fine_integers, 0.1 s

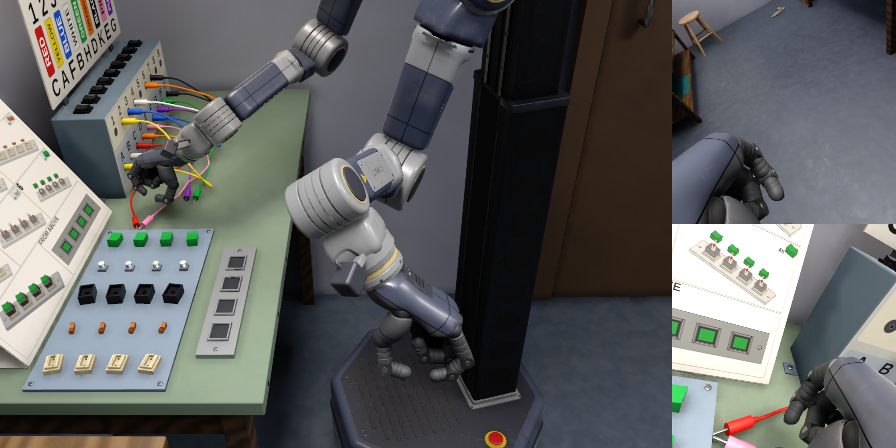R 578 -150 825, 29 5 -96, 75 -63 19, 10, tips 17 29 106, 18 65 108, 6 43 74, -10 40 66, -21 39 59. L 260 538 955, 13 19 -97, 95 -29 7, 10, tips 18 -29 106, 18 -65 107, 6 -43 74, -10 -40 66, -22 -39 59. Base. Camera 445 1000 1531, -17 -79 -58, -97 23 -4
57836,-14954,82459,27333,13114,4398,1001,1749,2898,10640,1755,6481,10756,591,4317,7410,-973,4041,6608,-2108,3874,5917,26024,53814,95511,-24413,-18190,-3439,976,1751,-2909,10588,1756,-6462,10745,648,-4308,7375,-982,-4047,6593,-2172,-3924,5915,0,0,0

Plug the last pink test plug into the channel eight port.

58184,-14738,81996,27427,12866,4368,1039,1682,2901,10640,1748,6427,10744,577,4364,7382,-978,4052,6621,-2078,3873,5918,26032,53790,95525,-24414,-18191,-3437,1000,1755,-2901,10590,1747,-6435,10742,646,-4318,7396,-983,-4027,6559,-2123,-3914,5849,13,-6,0
